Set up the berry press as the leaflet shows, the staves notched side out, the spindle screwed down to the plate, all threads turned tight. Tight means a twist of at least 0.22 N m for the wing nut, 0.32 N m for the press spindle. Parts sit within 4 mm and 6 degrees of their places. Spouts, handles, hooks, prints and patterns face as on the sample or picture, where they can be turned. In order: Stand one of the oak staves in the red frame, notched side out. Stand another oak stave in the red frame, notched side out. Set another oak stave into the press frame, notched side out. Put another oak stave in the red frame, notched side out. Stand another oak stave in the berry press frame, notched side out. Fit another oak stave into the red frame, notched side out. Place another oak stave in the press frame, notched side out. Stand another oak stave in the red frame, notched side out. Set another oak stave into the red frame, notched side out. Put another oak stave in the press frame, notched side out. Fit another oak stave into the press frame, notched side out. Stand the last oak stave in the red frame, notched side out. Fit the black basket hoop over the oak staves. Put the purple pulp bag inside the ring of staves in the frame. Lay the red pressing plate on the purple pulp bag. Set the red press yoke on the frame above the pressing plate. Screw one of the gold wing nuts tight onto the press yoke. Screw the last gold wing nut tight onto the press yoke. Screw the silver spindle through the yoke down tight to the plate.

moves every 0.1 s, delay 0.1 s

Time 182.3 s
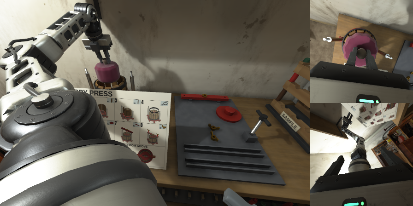C538 R516562255427489568459586470110e530606162 L438561408503596529600500492026e421532325 E557538

L501498500
L501499499501500500500
L501506499
L501518499
L500526499
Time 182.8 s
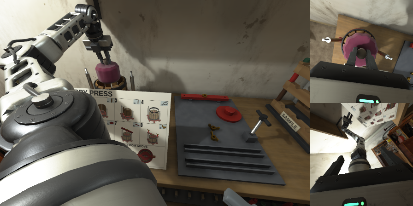C538 R516562255427489568459586470110e530607163 L438564408503595530600500491026e419532324 E557538

L500529499
L501530499e495505496
Re500499499 L500530498e497506496
L500530498
L501530499
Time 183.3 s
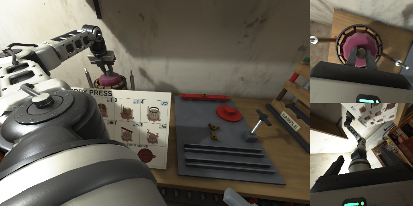C538 R516562255427489568459586470110e530606162 L438582408503595530600500492026e417534322 E557538

L500529499
L500526499
L500518498
L500507498
hold
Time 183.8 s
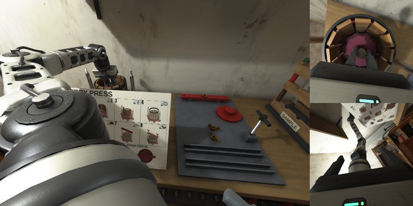C538 R516562255427489568459586470110e530606162 L439596408503595530600500492026e418535322 E557538

hold
L500502499500500500533
hold
hold
hold
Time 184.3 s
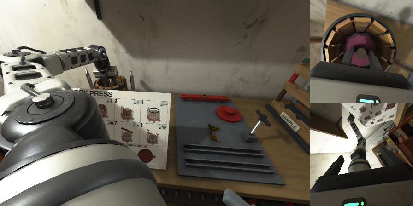C538 R516562255427489568459586470110e530606163 L439597408503595530600500491059e417535322 E557538

L499497500
L500483500
L500468500
L500455500e500500500
L502450501e502501502
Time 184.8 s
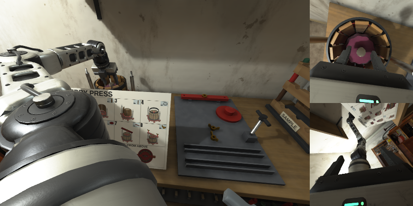C538 R516562255427489568459586470110e530606162 L439587408503595530600500491059e417534322 E557538

L511459504502501500500
L523474507505503501500
L540488512509505501500
L553496517512506501500
L560499519513506502500
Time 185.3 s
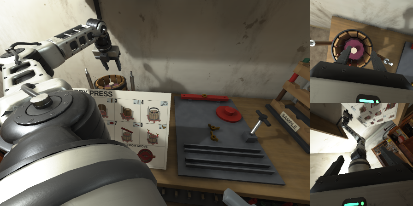C538 R516562255427489568459586470110e530607163 L451572412504592540599502486059e421533326 E557538

L559499518513506502500
L550499515512505502500
L537500511509504501500
L520500506505502500500
hold
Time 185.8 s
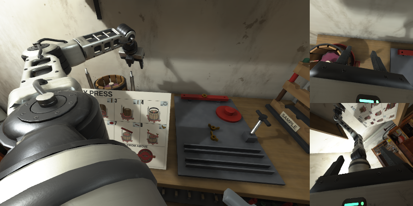C538 R516562255427489568459586470110e530606163 L477572420505582557597508478059e429533333 E557538

hold
hold
hold
B500500499
B500500492
B500500478
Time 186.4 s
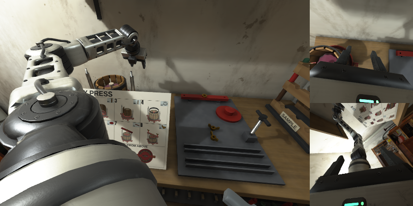C538 R516562255427489568459586470110e530607162 L477571420506582557597508479059e430533333 E557538

L502500500 B500500463
B500500450
L502500500 B500500439
B500500432
L501500500 B500500428
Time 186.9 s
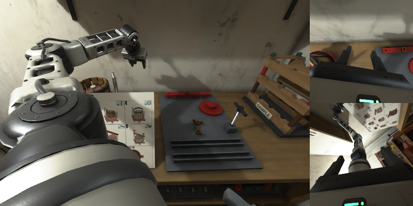C538 R516562255427489568459586470110e529606161 L478572420506582557597508479059e433533334 E557538

B500500429
L501500500500501500500 B500500433
L500500500 B500500440
R500500500 L499499500500500500500 B500500450
B500500464
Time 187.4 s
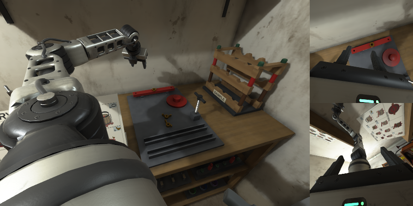C538 R516562255427489568459586470110e529606162 L478572420506582557597508478059e431533334 E557538

L499500500 B500500479
L498500500
L497500500
hold
L500500500
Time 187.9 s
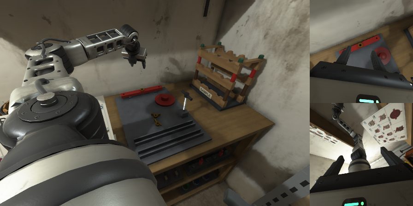C538 R516562255427489568459586470110e530607163 L477571420506582557597508478059e429533332 E557538

hold
hold
L511512499497501500500
L524525498494503501500
L536537498492504501500
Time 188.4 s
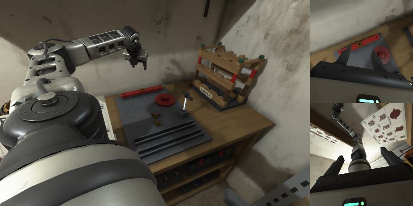C538 R516562255427489568459586470110e530607163 L482576420507584553597508476059e433533335 E557538

L542544497491504501500
L545547496490505500500
L545547496490505500500
L544546496490505500500
L542544496490505500500
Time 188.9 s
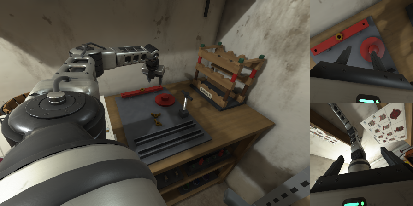C538 R516562255427489568459586470110e530607163 L506601418510593536594503466059e454538344 E557538

L535536497492504500500
L527527498495503500500
L514514499497502500500
hold
hold
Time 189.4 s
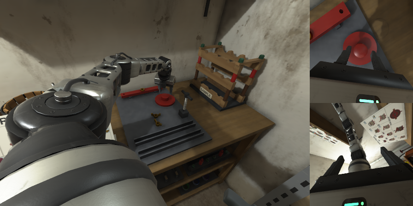C538 R516562255427489568459586470110e530606163 L517613417511596527592500462059e470544345 E557538

L500499500
hold
hold
L500500500e500496500
Le501494501
hold
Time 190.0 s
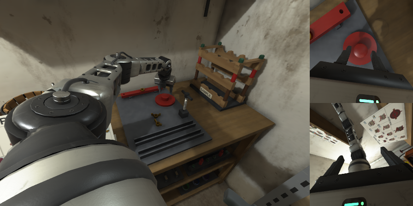C538 R516562255427489568459586470110e530607163 L518613417511596527592500462059e470543345 E557538

Le502493501
hold
hold
hold
hold
L500510500500500500513
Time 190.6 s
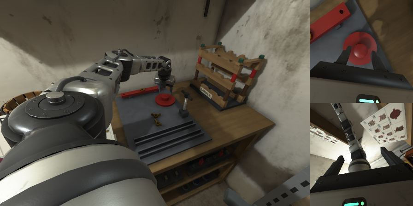C538 R516562255427489568459586470110e530607163 L517613417511596527592500462059e470541346 E557538

L500520500
L500525499
L500522499
L500513500
hold
